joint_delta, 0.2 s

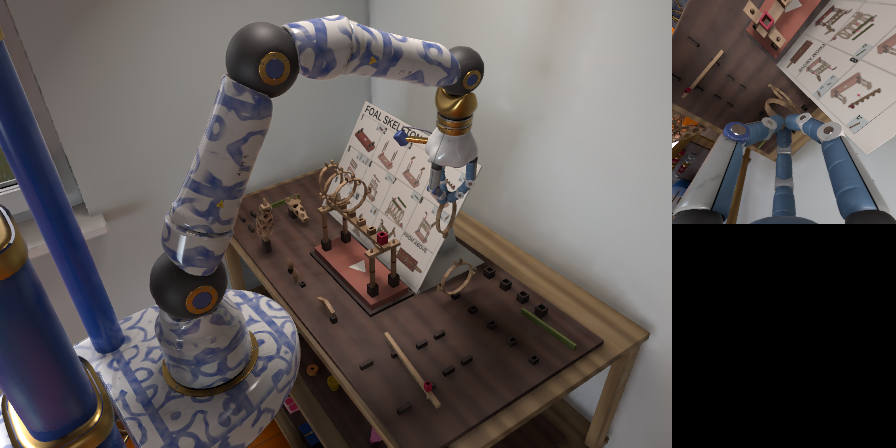R joints 5 23 -8 87 11 68 -21, 552 -68 287, 7 10 -99, 99 8 8, 2, tips 0 -9 146, 8 5 146, -7 4 146. Torso joints 508. Base. Camera -122 -633 833, 48 66 -57, 78 -62 -6

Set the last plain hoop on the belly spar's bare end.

R451436500556492498604498t500505497i493496496m506496496 B500500500
